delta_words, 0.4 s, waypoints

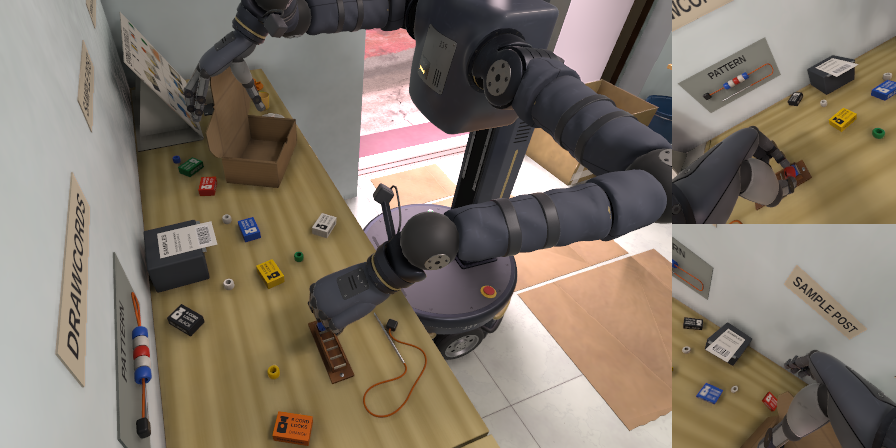R -195 398 738, 0 100 0, -95 0 -30, 96, tips 15 -12 123, 21 106 124, 4 106 125, -13 107 122, -28 104 102. L -2 569 410, -10 97 22, 95 2 31, 5, tips 15 -33 124, 16 -60 126, 7 -45 63, -10 -42 56, -22 -42 51. Base. Camera 628, 1 68 73, 100 -1 0

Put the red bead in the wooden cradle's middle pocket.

R right 0 L left 2 down 4 near 32 tipaway 15 ccw 2 tipleft 5 close 5t501489497i501510497m500500500r499500501l500500500 B500500500
